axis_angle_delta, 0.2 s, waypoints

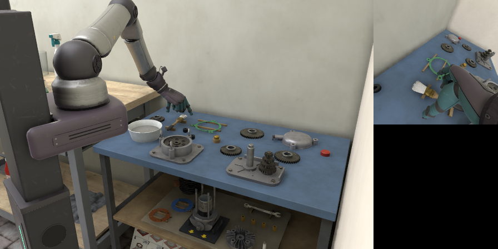R 624 287 61, 25 13 -96, 46 -89 0, 72, tips 15 -12 123, 16 105 124, 6 44 74, -10 40 66, -21 39 60. Base. Camera -256 -797 572, 60 70 -38, 76 -65 -1

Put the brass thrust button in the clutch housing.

position: 0.0 -0.1 1.2; rotation: 0.57 0.59 0.57 0.4; gripper: 5.3; thumb: 0.0 1.6 0.2; index: -0.1 -1.5 0.2; middle: 0.0 0.0 0.0; ring: 0.0 -0.1 0.0; little: 0.0 0.0 0.0
base: 0.0 0.0 0.0
